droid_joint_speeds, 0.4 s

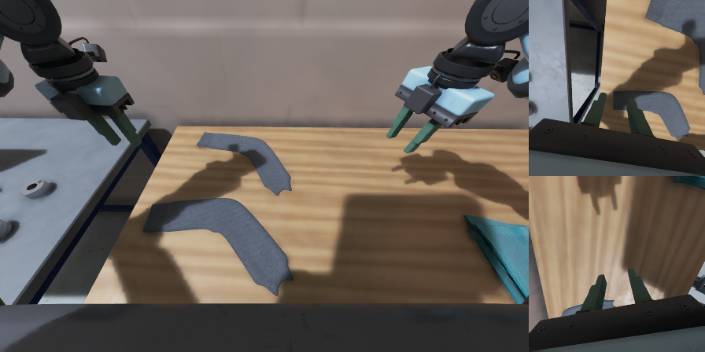R joints 128 54 -78 103 99 -106 -59, 501 -295 1004, 1 0 -100, -94 -33 -1, 39. L joints 132 54 -84 103 100 -104 43, 502 298 1004, 1 0 -100, -11 -99 0, 38. Torso joints 356. Base. Head 0 52. Camera 207 0 1250, 62 0 -78, 0 -100 0

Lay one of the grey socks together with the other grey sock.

[-0.11, -0.29, -0.02, 0.02, -0.07, 0.11, 0.24, 0.65, -0.13, -0.25, -0.02, -0.31, -0.21, 0.18, -0.14, 0.66, 0.000, 0.000, 0.000, 0.000, 0.00, 0.00]
